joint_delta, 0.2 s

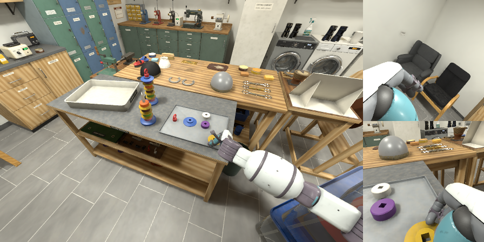R joints 36 47 -48 114 -1 -70 121, 672 -226 14, 46 36 -82, 62 -78 1, 26, tips 24 26 133, 25 91 135, 9 55 93. L joints 15 136 13 135 -103 103 14, 498 492 619, 70 49 -52, 57 -82 0, 119, tips 21 13 152, 30 -130 154, 6 -130 154. Torso joints 529. Base. Head -2 45. Camera 159 -3 687, 71 -3 -70, -4 -100 0

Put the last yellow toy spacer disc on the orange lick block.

R500498500497498502500501t500500500i500499500m500500500 L499501501499500500500500
